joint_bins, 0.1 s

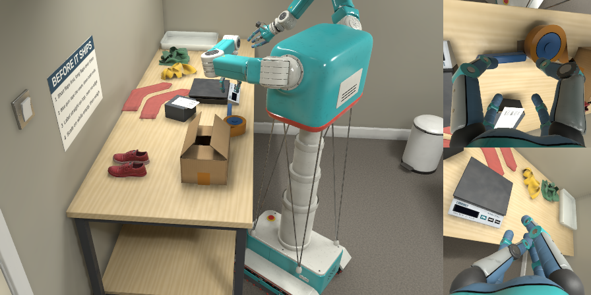R joints 132 66 -146 130 17 -34 -148, 506 -253 299, 76 19 -62, 25 -97 1, 0, tips 0 22 112, 18 0 131, 0 24 129, -18 0 131. L joints 80 11 -70 68 83 -103 64, 432 14 157, -17 20 -97, -98 11 19, 76, tips 0 45 123, 45 0 123, 0 -45 123, -44 0 123. Torso joints 506. Base. Camera -639 1395 997, 52 -65 -56, -77 -64 1

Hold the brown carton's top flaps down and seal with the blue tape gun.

128 128 128 128 128 128 128 0 128 128 128 128 128 128 128 128 128 128 128 128 123 126 125 124 124 133 126 118 128 128 128 128 128 128 128 128 128 128 128 128 128 128 128 128
